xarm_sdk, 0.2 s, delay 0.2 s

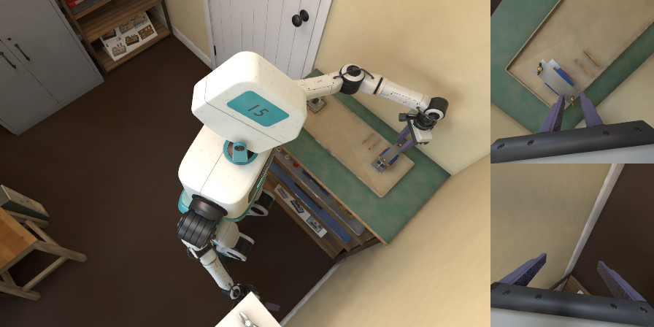R 344 -300 412, 62 14 -77, -78 11 -61, 128. L 571 466 890, 0 0 -100, -50 87 0, 38. Base. Camera 257 -356 2038, -18 37 -91, 90 44 0
right.set_servo_cartesian([344.3, -300.4, 411.7, -141.4, 10.4, -89.7])
right.set_gripper_position(850)
left.set_servo_cartesian([571.3, 465.7, 889.6, 180.0, -0.2, -150.1])
left.set_gripper_position(249)
base.move(0.0, 0.0, 0.0)

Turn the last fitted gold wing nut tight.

right.set_servo_cartesian([344.5, -300.2, 411.6, -141.4, 10.3, -89.7])
left.set_servo_cartesian([570.4, 466.1, 889.2, 179.9, -0.1, -102.7])
base.move(-0.1, 0.0, 0.0)
